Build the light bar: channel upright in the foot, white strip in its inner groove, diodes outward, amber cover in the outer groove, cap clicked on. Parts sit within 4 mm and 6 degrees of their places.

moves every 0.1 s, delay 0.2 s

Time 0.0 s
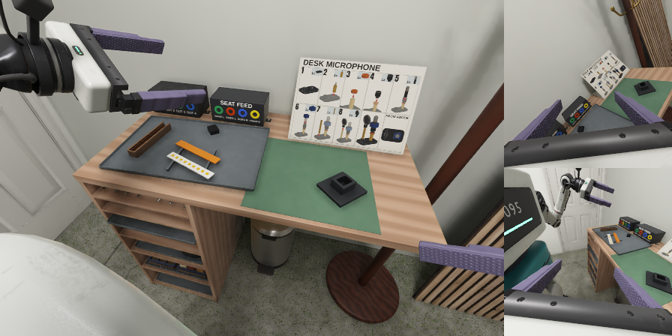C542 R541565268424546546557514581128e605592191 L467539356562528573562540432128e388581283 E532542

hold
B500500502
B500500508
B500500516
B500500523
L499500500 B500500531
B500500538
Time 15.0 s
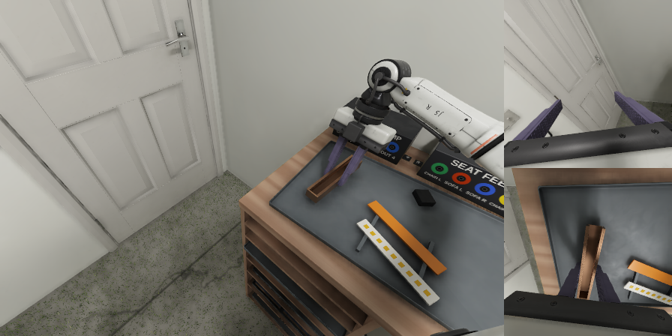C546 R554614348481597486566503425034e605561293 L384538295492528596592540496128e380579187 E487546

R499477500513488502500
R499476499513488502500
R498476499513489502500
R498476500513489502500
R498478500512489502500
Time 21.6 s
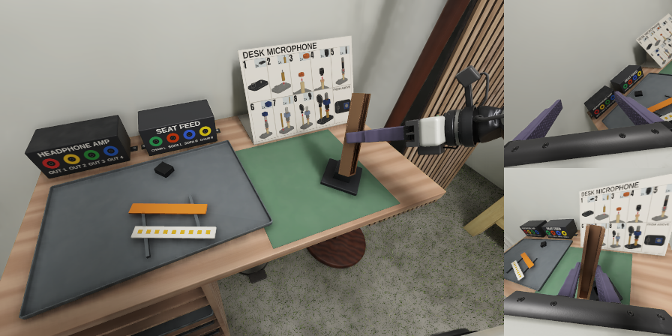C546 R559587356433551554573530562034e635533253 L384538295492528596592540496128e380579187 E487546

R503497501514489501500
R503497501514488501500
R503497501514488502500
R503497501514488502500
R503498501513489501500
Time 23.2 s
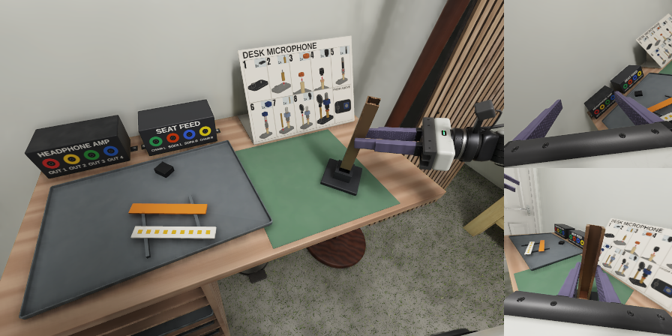C546 R563589357413526542544500590034e633543260 L384538295492528596592540496128e380579187 E487546

R500506500
R500507500
R499509500
R500511500
R500515500
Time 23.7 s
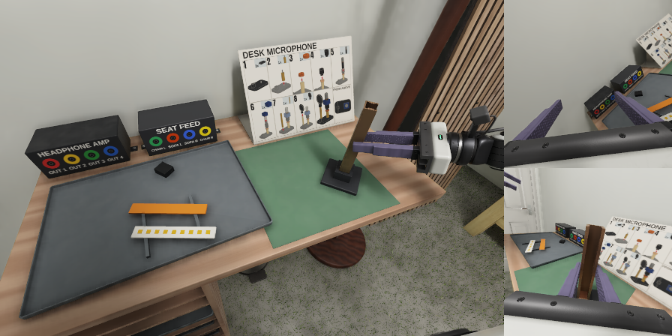C546 R562592357413525542543500590034e633544261 L384538295492528596592540496128e380579187 E487546

R500516500
R500515500
R500513500
R500510500
hold
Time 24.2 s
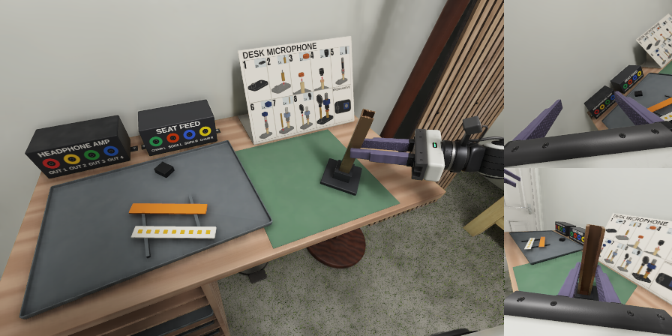C546 R562597357413525542543500590034e632547263 L384538295492528596592540496128e380579187 E487546

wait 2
R500506500
R500507500499500498500
R500509500
R501510500
hold
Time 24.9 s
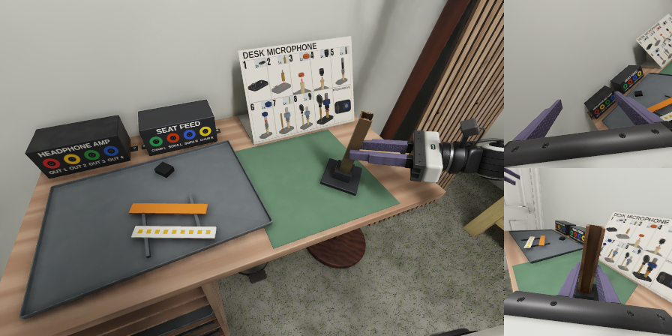C546 R562598357413526542543500590034e632547263 L384538295492528596592540496128e380579187 E487546

hold
R500506500
R500503500500500500500
R500502500
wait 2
R500502500500500500512
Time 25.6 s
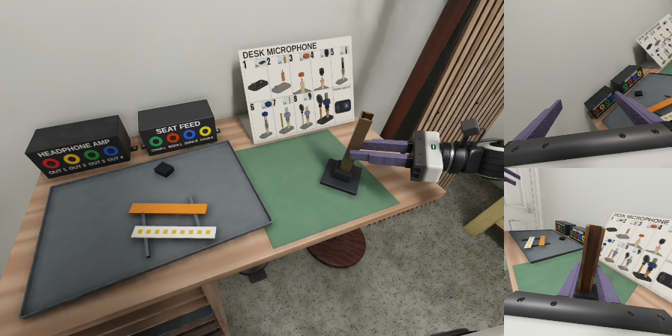C546 R562598357413525542543500590034e632547263 L384538295492528596592540496128e380579187 E487546

hold
hold
hold
hold
hold
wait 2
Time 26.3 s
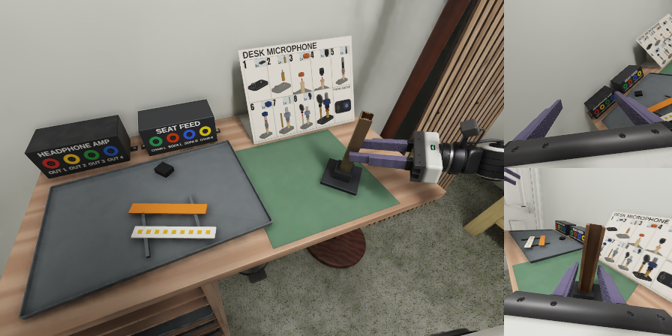C546 R562598357413525542543500590046e632547263 L384538295492528596592540496128e380579187 E487546

R503500499
R507498497
R514495493
R522491488
R522489483499500499500
R514489477499499498500
R500489472499497497500
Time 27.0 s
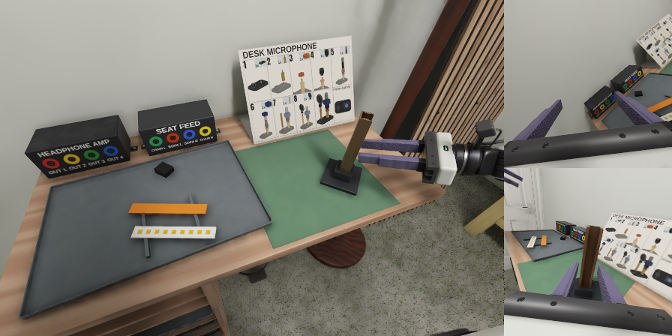C546 R570596353413526542544500590046e634541258 L384538295492528596592540496128e380579187 E487546

R484489468499496496500
R471493468499495494500
R463498472499494494500
R459503478498494494500
R456508483498494493500
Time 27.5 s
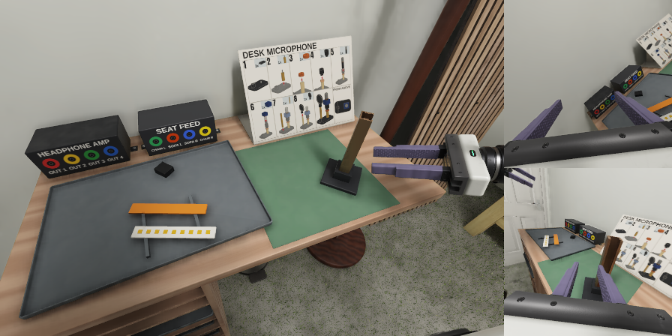C546 R563591337413534536538498593046e635528249 L384538295492528596592540496128e380579187 E487546

R453510485498493492500
R453511486498493492500
R453511486498494493500
R453511486498494493500
R454511487498494493500
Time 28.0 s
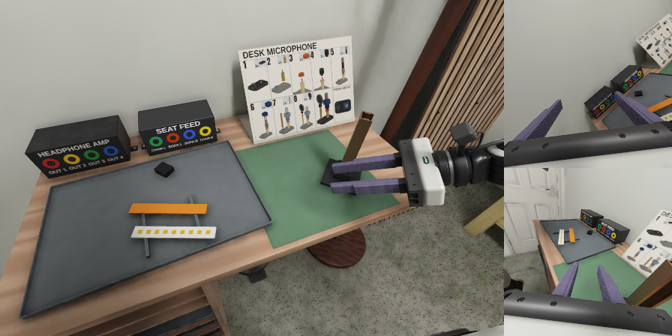C546 R538595327415547524526497597046e635536256 L384538295492528596592540496128e380579187 E487546

R454511488498494492500e487536528
R454511488498494492500e481534533
R454511488499494492500
R455512488498495492500
R455511488498495492500
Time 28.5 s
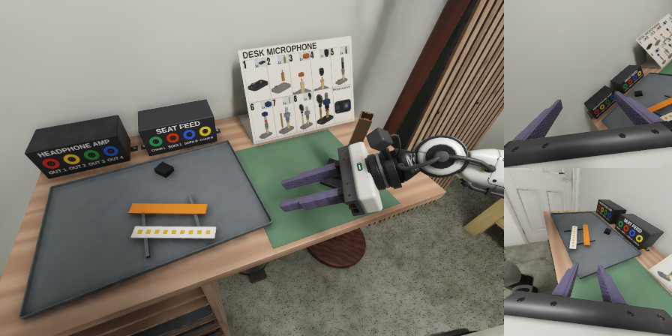C546 R511601320420559512513498599046e625556272 L384538295492528596592540496128e380579187 E487546

R455512488498494493500
R456512488499495493500
R463511489499496494500
R472510491499497496500
R483507494
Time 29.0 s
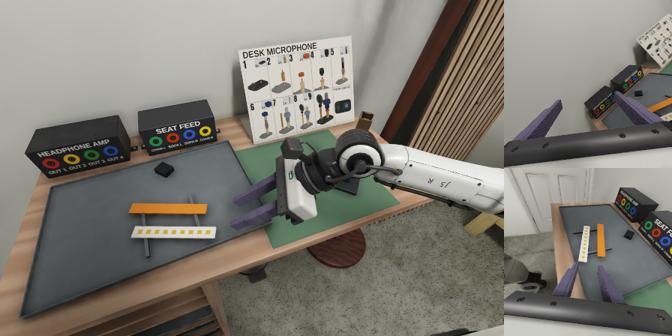C546 R486608313429570502502499600046e604570290 L384538295492528596592540496128e380579187 E487546

R494503497
hold
R500500500
hold
R498504500
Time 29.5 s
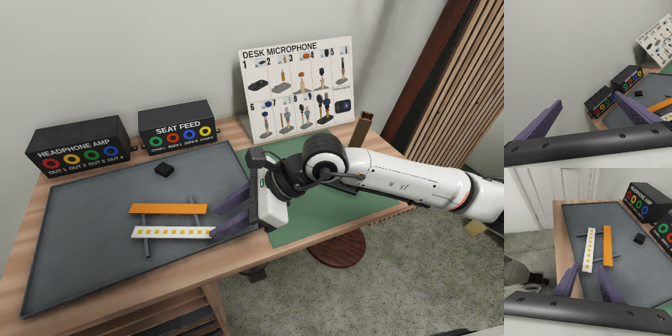C546 R480610311430572500501500600046e599572293 L384538295492528596592540496128e380579187 E487546

R494512499
R491517500
R491519500
R493516500
R496511500
